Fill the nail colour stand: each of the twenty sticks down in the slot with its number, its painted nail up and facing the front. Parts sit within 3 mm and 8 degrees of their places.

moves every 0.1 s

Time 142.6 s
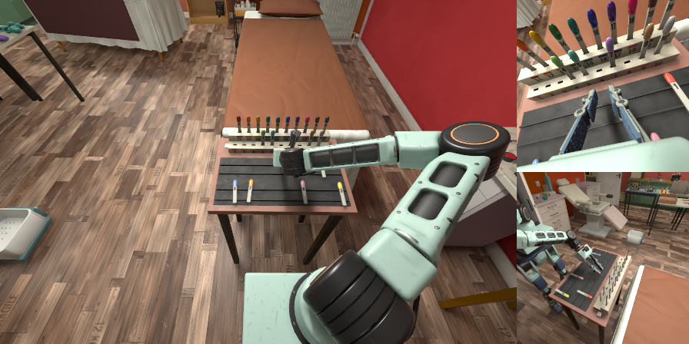C552 R520660394502573568600502496027e595574320

R477500475480501501500
R476500476480501501500
R476500475480501501500e482487513
R477500475480501501500e483494513
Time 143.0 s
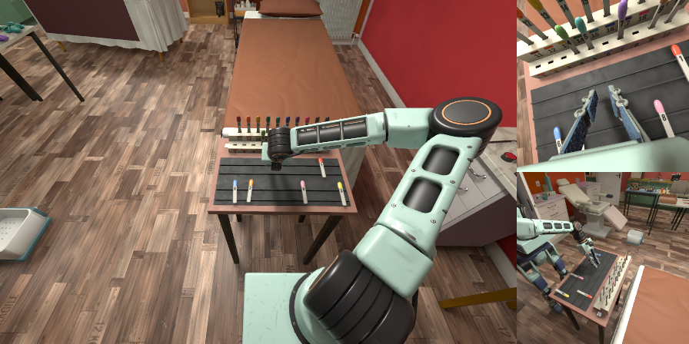C552 R509659383501590544600502494027e587565326

R477501475479501501500e484497513
R478501476480501501500e482501514
R477501475480501501500e484506514
R477501475480501501500
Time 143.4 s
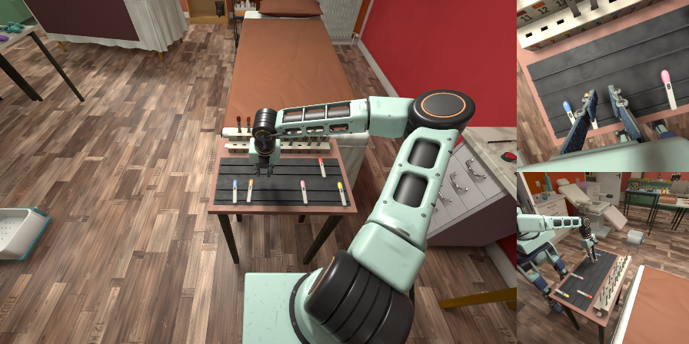C552 R499659373500599516600501492027e580565332

R477502476480501501500
R477504476480501501500
R479508478480501502500
R482511481481501502500e483525514
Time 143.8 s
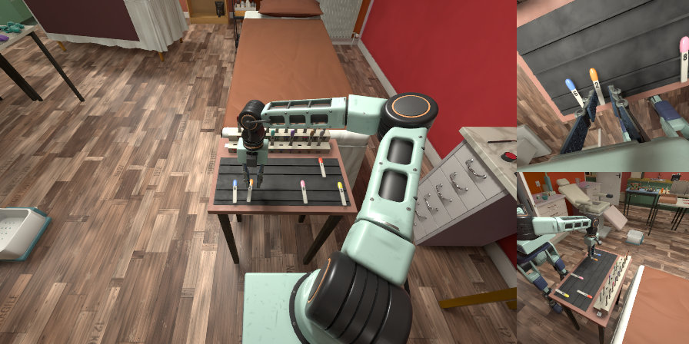C552 R490662363497599486600501490027e571571338

R488511487483500501500e486524511
R493510492486500501500e487521509
R497506497492501500500
R499503500
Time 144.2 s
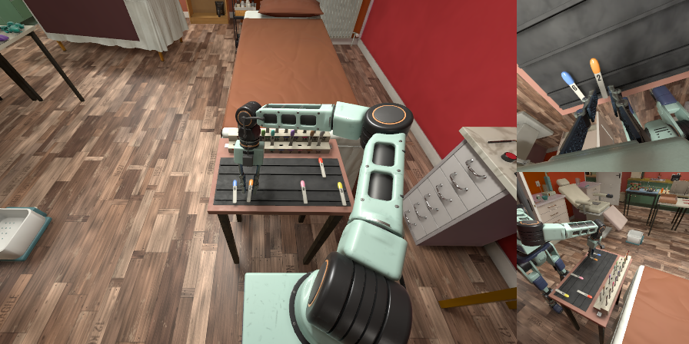C552 R487665360497595470599500489027e566580342

R500501500500500500500
hold
hold
R500506501501500500500
R500512502
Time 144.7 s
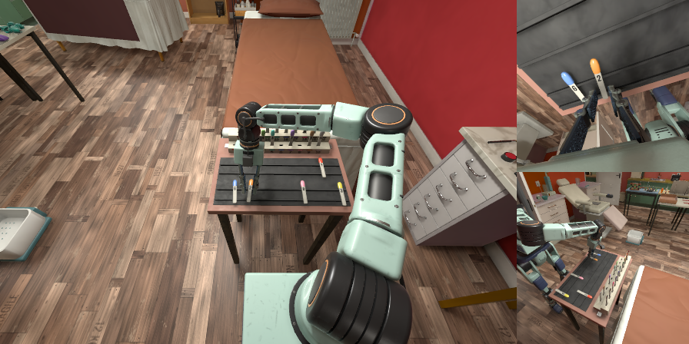C552 R487666360497595470599500490027e566580342

R500513501
R500510501501500500482
R500506500
hold
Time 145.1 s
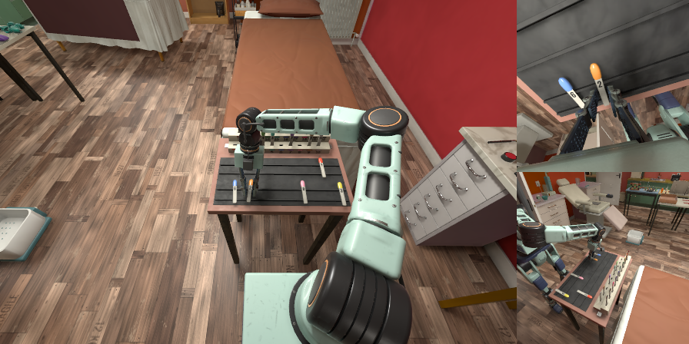C552 R487671361497596471599500490019e566582343

hold
hold
hold
R500495500502500500495
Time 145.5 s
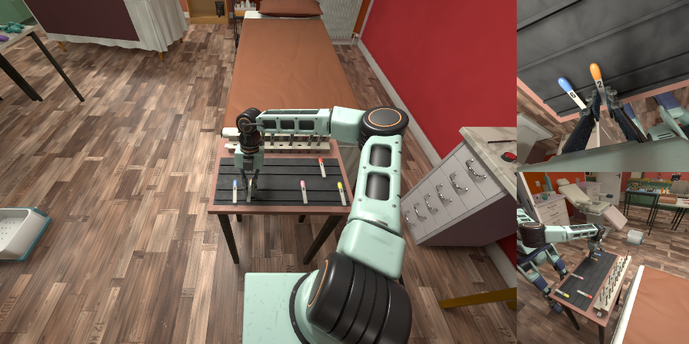C552 R487671360497596471599500490013e566582343

R500489501506499500500
R499480504512499500500e508479494
R498475509516499499500e507473493
R498478516519499499500e503474494
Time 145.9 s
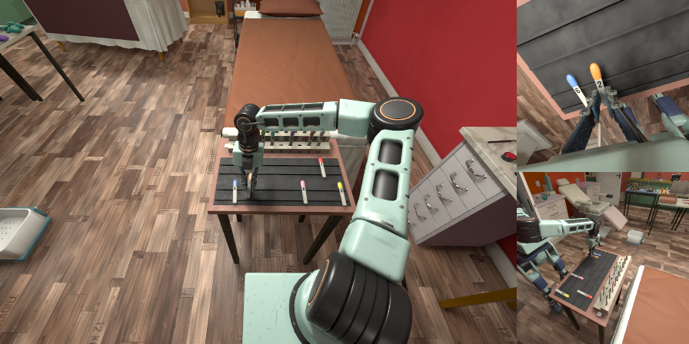C552 R487663362498599487600501491013e568574340

R497485522519499499500
R496490526519500499500
R496491527519500499500
R496491525519499499500
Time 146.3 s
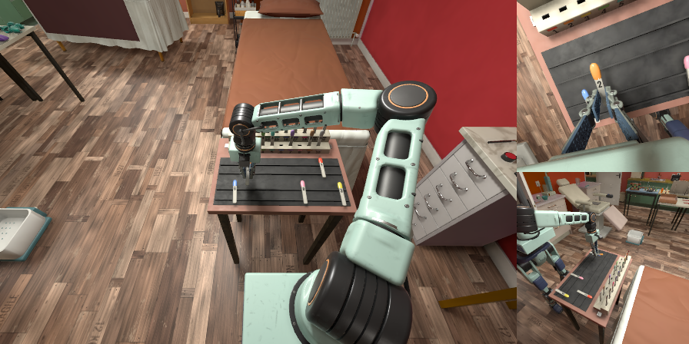C552 R485658373500599516600502492013e567565339

R496491525519499499500e496489499
R497492525520499499500e495493500
R497494525519499499500
R497494524519499499500
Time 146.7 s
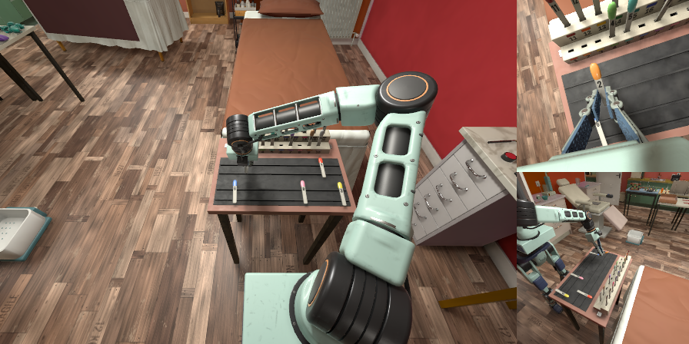C552 R484655384501590543600502494013e564561339

R496495524519499499500
R496497524520499499500
R496498525520499499500
R496498528519499499500e490514508
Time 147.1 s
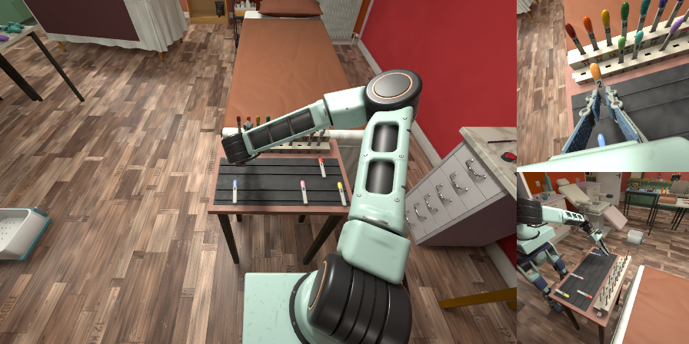C552 R482653395502574567600501496013e559561341

R496498531519499499500
R497500536520499500500
R497501537520499500500
R498503533519500499500
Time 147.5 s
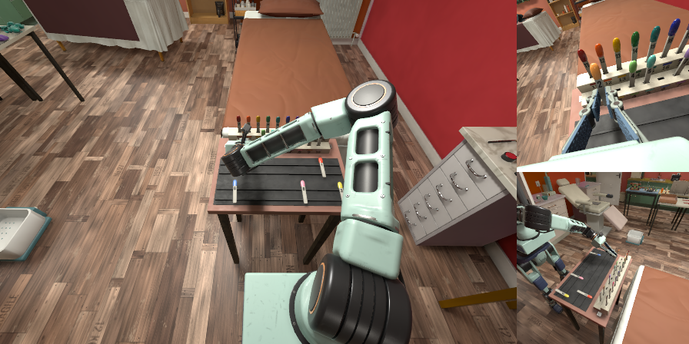C552 R481653409501552585600501497013e554569345

R498506525519500499500
R498508514516499499500
R500509506511499499500
R501507501505500499500
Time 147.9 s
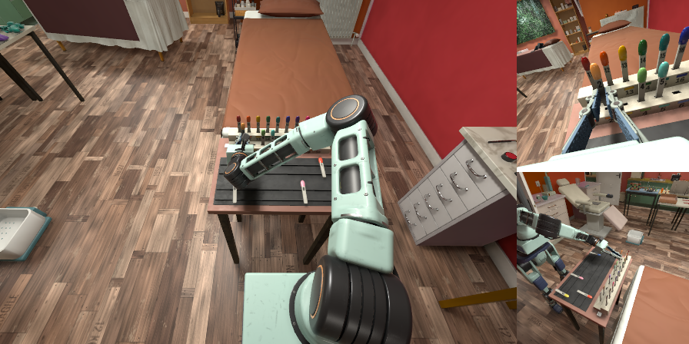C552 R480656417502531595600500498013e549579348

R500506500502500500500
R500504500
hold
hold
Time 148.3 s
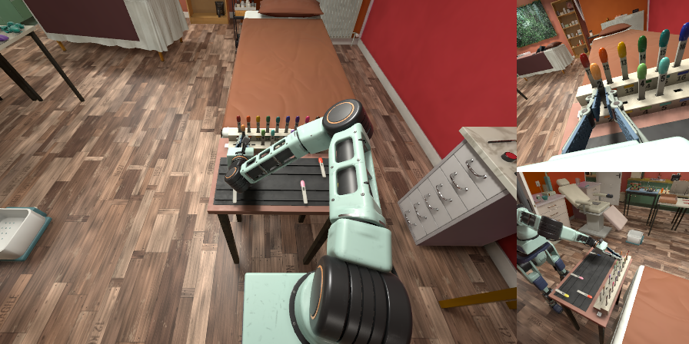C552 R480657417501529596600500498013e548582348

R500503500500501499500
R500506500
R500508500
R501508500501500500500
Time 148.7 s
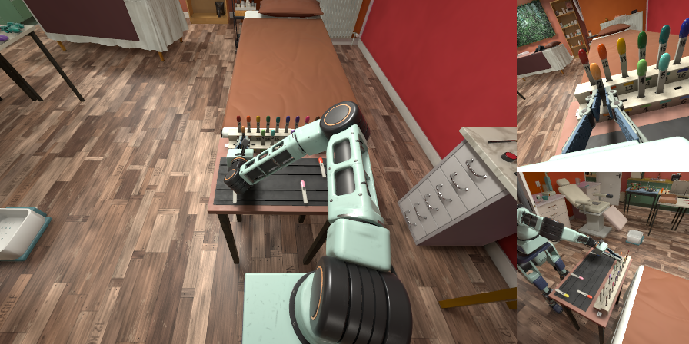C552 R480660417503529596600499497013e547583349

R500509500
R500510500
R500508500
R500506499
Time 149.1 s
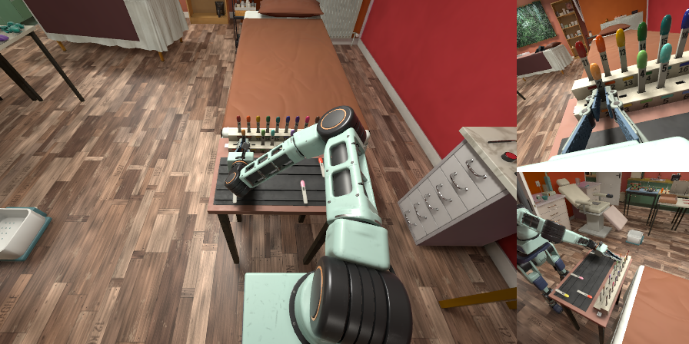C552 R480664417502528596600499498013e546586349

hold
hold
R500501500499500500514
hold
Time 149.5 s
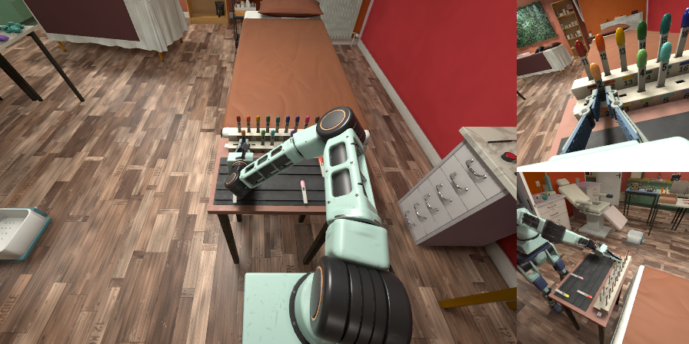C552 R480664417502528596600499498017e546587349

hold
hold
hold
R500498496499500500500
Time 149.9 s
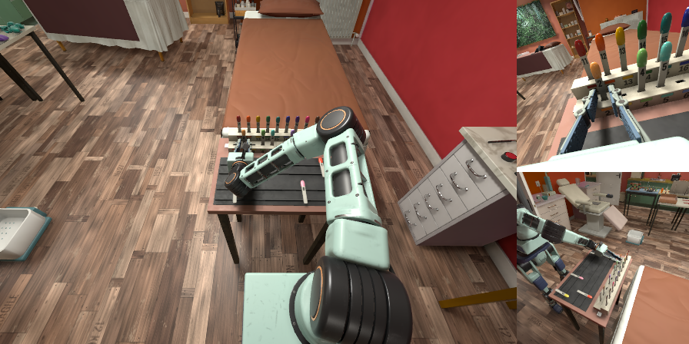C552 R480664416502529596600499498027e546587349

R501496491497500500500
R503494484491500500500
R506493479486500500500
R513493476482500500500
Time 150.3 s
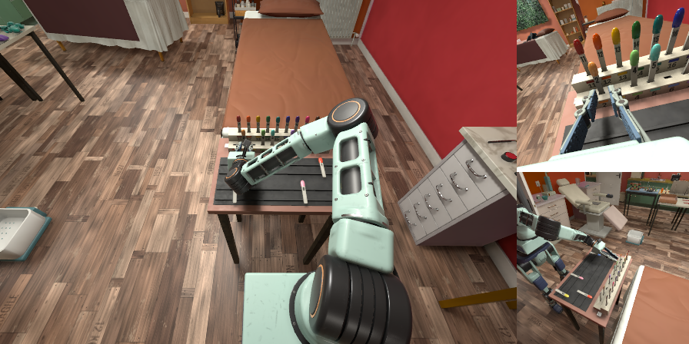C552 R482661409502543590600499498027e550580348

R520495475480500500500
R526497475480500500500
R529499475480500500500
R530500474480500500500
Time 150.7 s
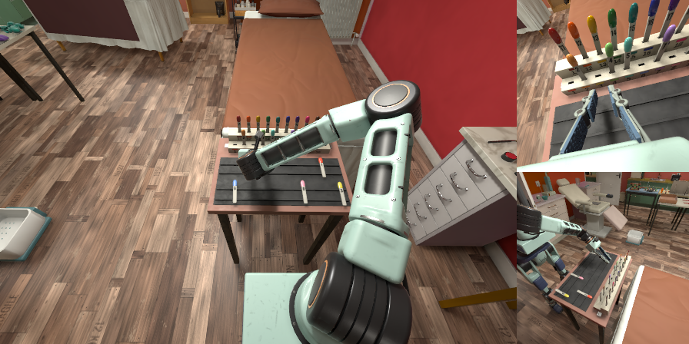C552 R493660398502568573600499498027e564566341

R531499474480500500500
R531499475480500500500
R532500475480500500500e525473474
R531500476480500500500e522478475
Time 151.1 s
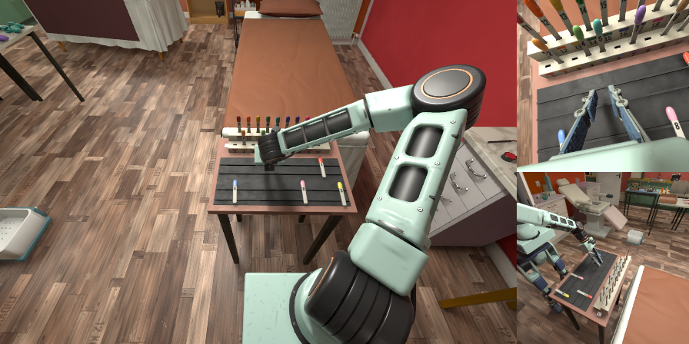C552 R507660386502586551600499499027e575554330

R532500476479500500500e520479475
R532500476479500501500e518485477
R531500476480500500500e517493481
R531501476480500500500e517500485
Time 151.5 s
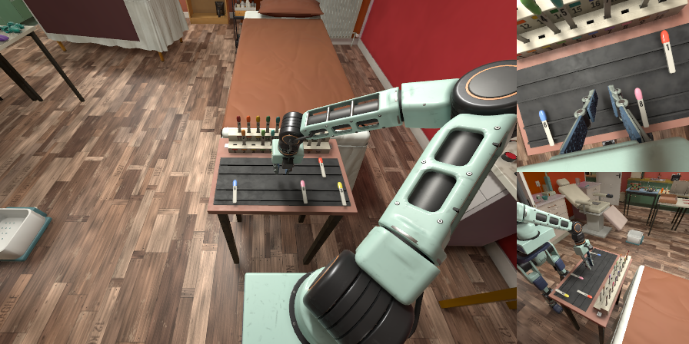C552 R520660376500597523600500500027e583547320

R531501475480500500500e517506488
R532502476480500500500e516510491
R531504476480500500500e513514495
R528508478480500500500e509517501
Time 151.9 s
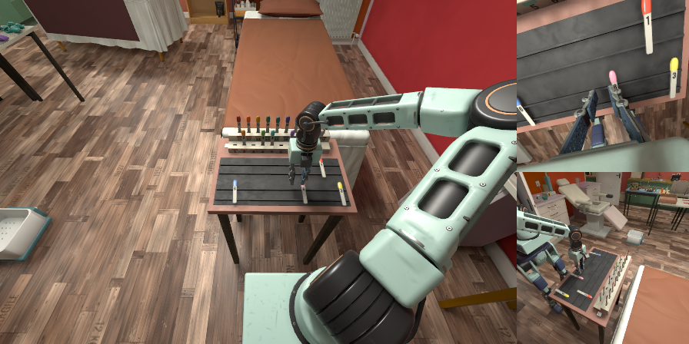C552 R533661365499600494600501500027e591551315

R523510481480500500500e505521507
R517510487482500499500
R510509493486500499500
R504506498492500499500
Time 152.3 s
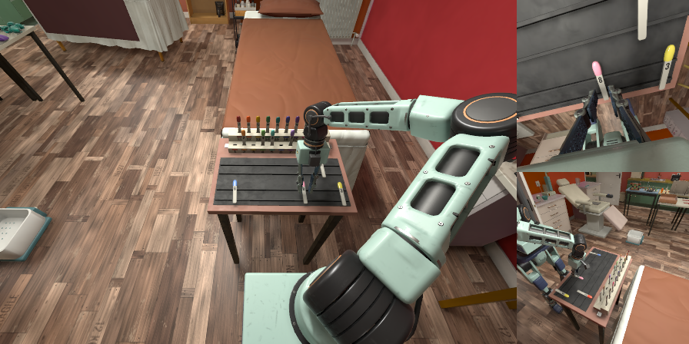C552 R539665360499595470600501500027e591559319

R501504500
hold
hold
hold
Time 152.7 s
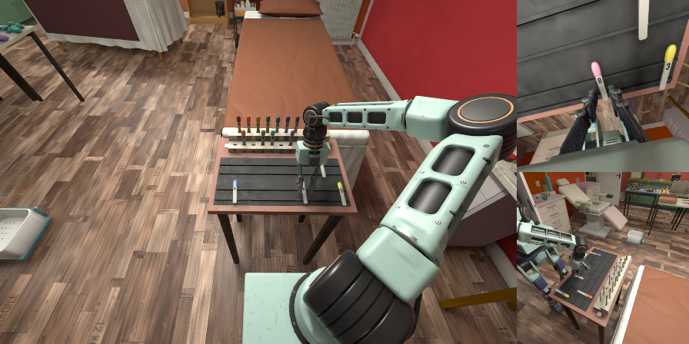C552 R540666360500595469600500500027e591561321

R500506500501500500500
R500512500
R500513500501500500500
R500510500501500500482
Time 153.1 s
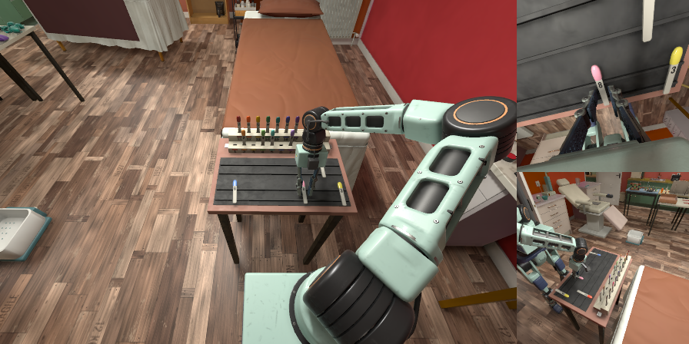C552 R540670360500596471600500500027e591562321

R500505500
R500502500
hold
hold
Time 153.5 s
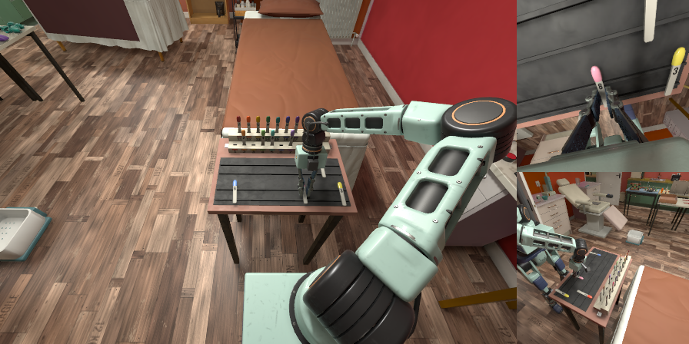C552 R540671360500596471600500500013e591563322

hold
R500495500503501500495
R500489501507501500500
R500480504512500500500
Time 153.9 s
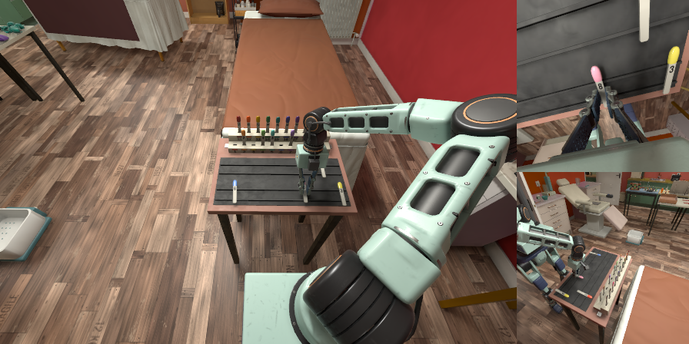C552 R539667361500598478600500499013e592560319

R501475509516500500500e509473475
R501478515518500500500e508476475
R501485521519500500500e505481480
R501489525519500500500
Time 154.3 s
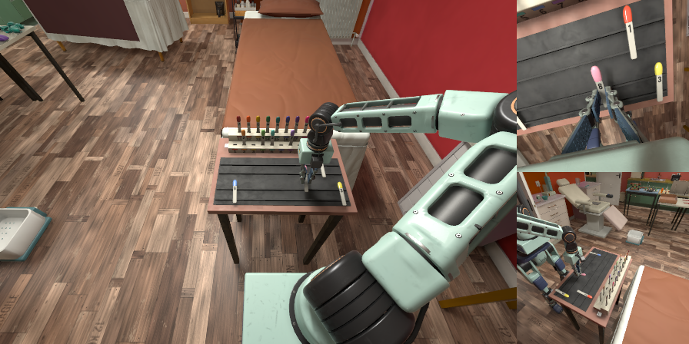C552 R540659368500600506600500499013e594549309

R501490526519500500500
R501491525519500501500
R501491525519500501500e503492488
R502492524519501500500e504497491
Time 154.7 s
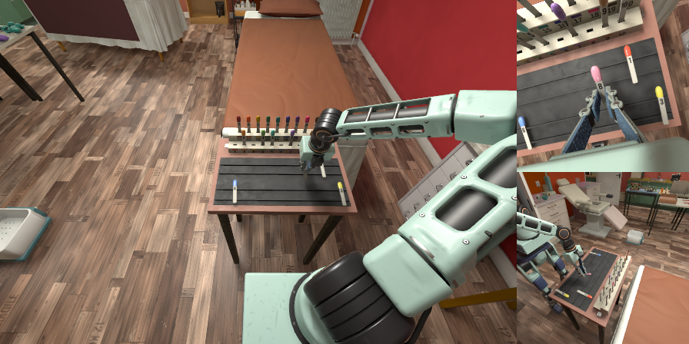C552 R541655379500594533600500499013e595544304

R501493524520500500500e506502493
R501494523519500500500e510511495
R501495523519500500500
R501496523519500500500
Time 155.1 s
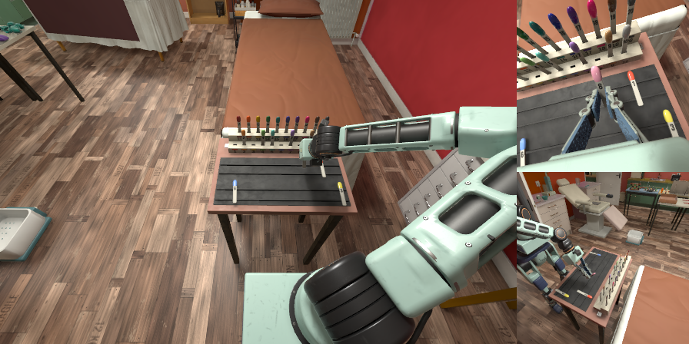C552 R541653389501581558600500498013e599548302

R501496524520500500500
R501497528521500500500
R501498532520500500500
R501499537520500500500
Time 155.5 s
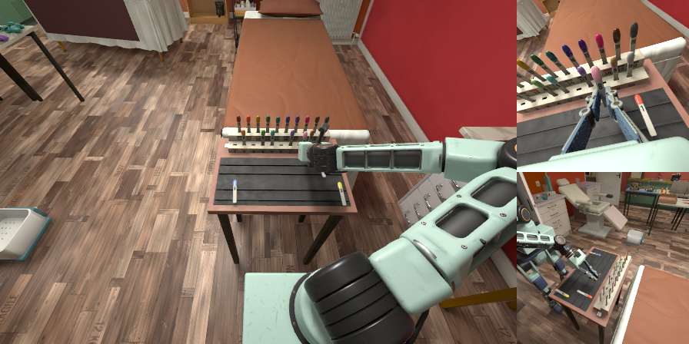C552 R542652401501562579600501498013e606566302

R501500539520500500500
R502503534520501499500
R501505527520501499500
R500507516517500500500
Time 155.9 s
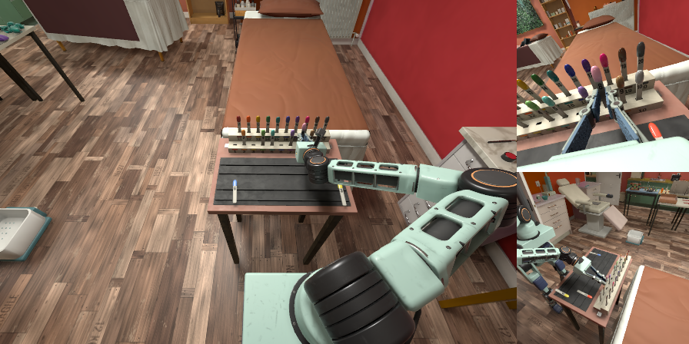C552 R543653415502537593600501497013e608589304

R500508507512500500500
R500508502506500499500
R500506501
R501504500
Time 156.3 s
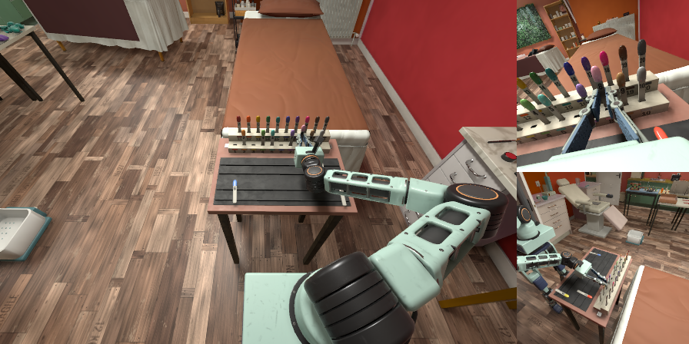C552 R543656416502529596600501497013e607600303

hold
hold
hold
R500502500
R500504500500499499500
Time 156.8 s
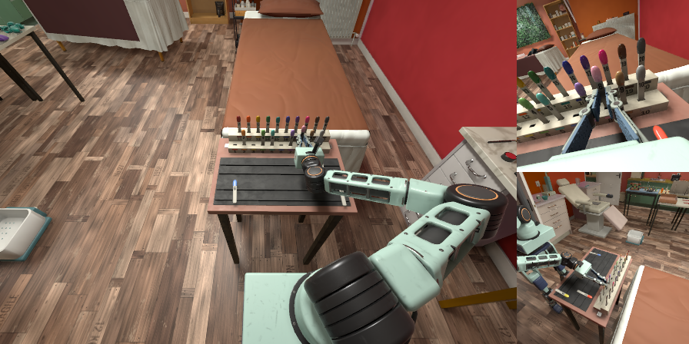C552 R543657416502530595600500498013e607601303

R499507500
R500508500
R499509500
R500510500
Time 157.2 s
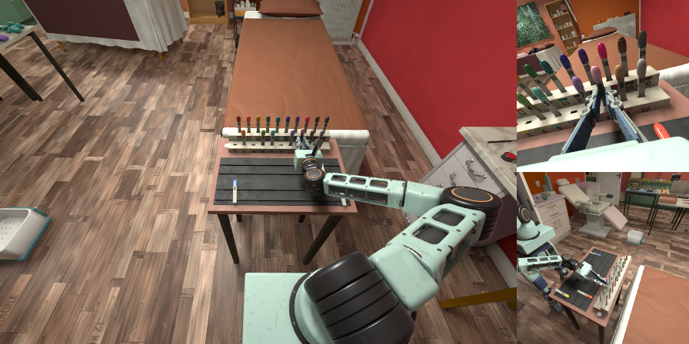C552 R543661416502530596600500498013e607603303

R500508500
R500506500
hold
hold
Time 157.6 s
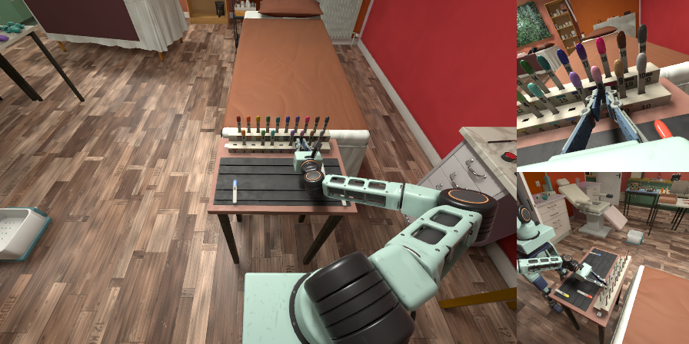C552 R543663416502530596600500498013e607605303

R500501500500500500514
hold
hold
R500499500
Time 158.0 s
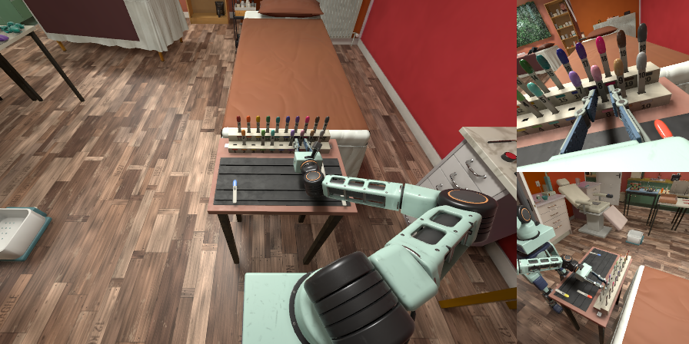C552 R543663416502530596600500498027e607605303

R500499499
R500498496
R500497492497500500500
R498494485491500500500
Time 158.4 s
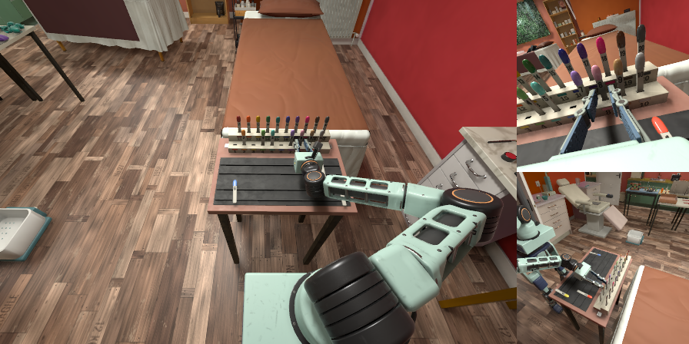C552 R543662413502533594600500498027e607603302

R495492479486500500500
R488493477482500499500
R482497479480499499500
R475498480480499499500
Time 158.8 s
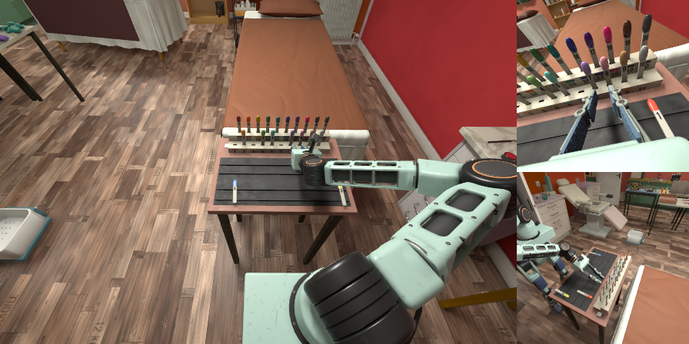C552 R537659404501556583600499499027e606585307

R472498480480500500500
R470499480479500500500
R470499480479500499500
R470500480480499499500e472470522
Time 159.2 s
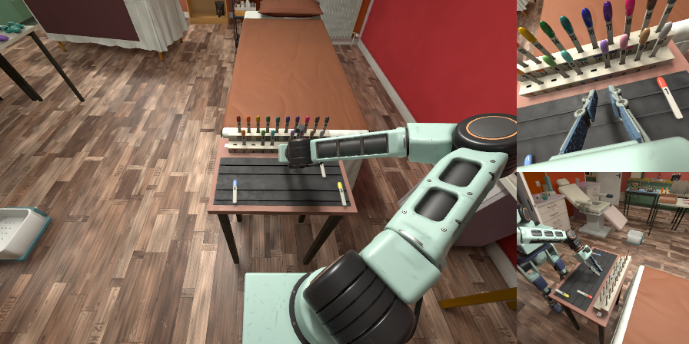C552 R524659395502578563600498500027e596567317

R470500480479499500500e474478519
R471500480479500500500e475485519
R471500480480500500500e473490520
R472500480480500499500e475498520
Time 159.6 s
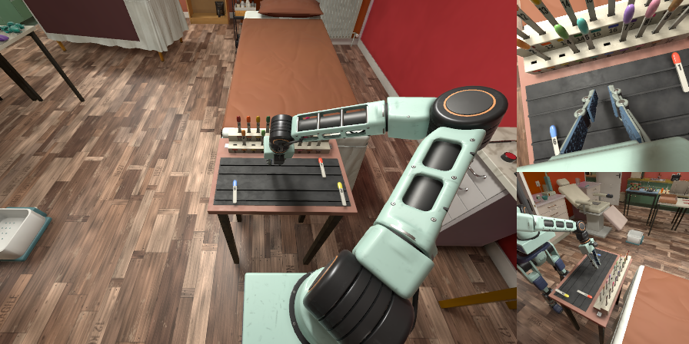C552 R511659386501593537600498501027e585560326

R471500480480500500500
R471501480480500500500
R471501481480499500500
R471501481480499500500
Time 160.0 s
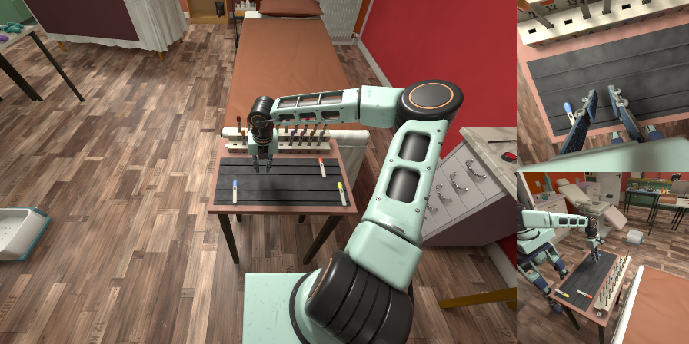C552 R498658378501600508600499503027e574562334

R470501480480500500500
R471501480481500499500e470521520
R470502481480499499500e468523519
R470504481480499500500e467524517
